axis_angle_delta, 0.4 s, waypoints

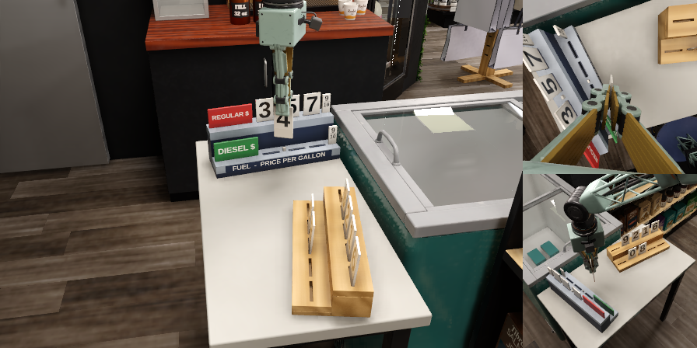R 860 431 195, 0 -1 -100, -44 -90 1, 2. Camera 646 -642 668, 12 84 -52, 99 -16 -2

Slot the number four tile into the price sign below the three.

position: -2.2 5.3 -3.6; rotation: 0.03 0.01 1.00 28.6; gripper: 0.0
